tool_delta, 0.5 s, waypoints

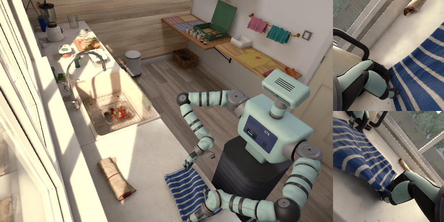R 193 1131 754, -12 99 -7, -85 -14 -51, 1, tips 13 29 105, 17 42 105, 4 43 106. L 196 1138 439, 0 100 0, 86 0 50, 28, tips 13 -18 104, 18 -59 105, 4 -58 105. Base. Camera 2063, 4 67 74, 100 -6 0

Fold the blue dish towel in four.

R499500500500500500499t502524490i499485493m500492496 L499513462500500500499t499499500i500500500m500499501 B500500500
